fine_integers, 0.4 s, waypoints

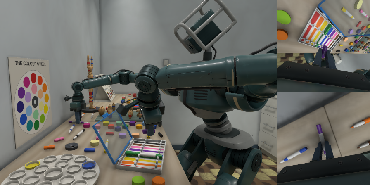R 519 -515 14, 0 0 -100, -61 -79 0, 11. L 401 94 128, -30 -43 -85, -22 -84 50, 14. Base. Camera 720 593 331, -48 -87 -13, -87 48 1
51850,-51507,1398,-29717,10135,84,1130,40095,9409,12759,25930,-3954,-3340,1350,0,0,0

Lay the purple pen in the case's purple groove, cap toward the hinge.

51865,-51416,2907,-29758,10008,84,50,40149,8999,12958,25932,-3954,-3342,0,-12,7,-1
